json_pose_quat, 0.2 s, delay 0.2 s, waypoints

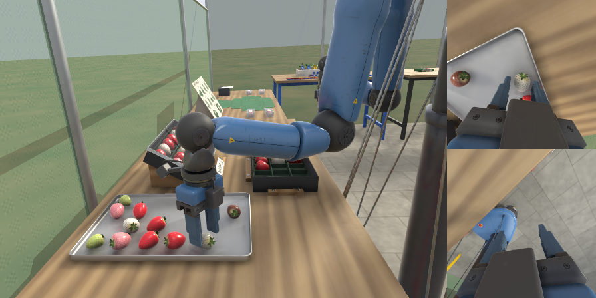R 308 -383 90, 0 0 -100, 1 -100 0, 71. L 298 519 42, 0 0 -100, 6 100 0, 45. Base. Camera -52 935 421, 54 -77 -34, -83 -55 -5
{"right": {"position": [0.308, -0.383, 0.090], "rotation": [0.001, 1.000, 0.003, -0.002], "gripper": 0.071}, "left": {"position": [0.298, 0.519, 0.042], "rotation": [0.002, -0.030, -1.000, 0.000], "gripper": 0.045}, "base": [0.000, 0.000, 0.000]}

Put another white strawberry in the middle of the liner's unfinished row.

{"right": {"rotation": [0.000, 1.000, 0.009, -0.002]}, "left": {"position": [0.298, 0.519, 0.029], "rotation": [0.002, -0.038, -0.999, 0.000], "gripper": 0.030}}
